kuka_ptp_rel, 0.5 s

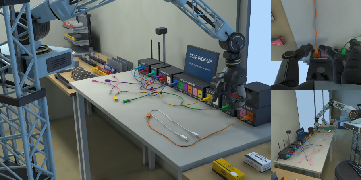R joints 70 63 21 72 -29 44 -96, 500 -725 111, 2 -9 -100, 57 82 -6, 19, tips 0 -22 175, 30 112 167, 0 20 178, -30 112 167. Torso joints 634. Base. Camera -932 -1194 705, 78 53 -33, 55 -83 -4

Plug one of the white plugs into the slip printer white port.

PTP_REL {A1 -2.81, A2 -10.03, A3 -10.95, A4 18.77, A5 11.52, A6 -10.19, A7 36.19}
GRIP(20.1)
SET_thumb({thumb_x 0.0, thumb_y -1.2, thumb_z -0.2})
SET_index({index_x 0.0, index_y 6.6, index_z -5.3})
SET_ring({ring_x 0.0, ring_y 6.5, ring_z -5.3})
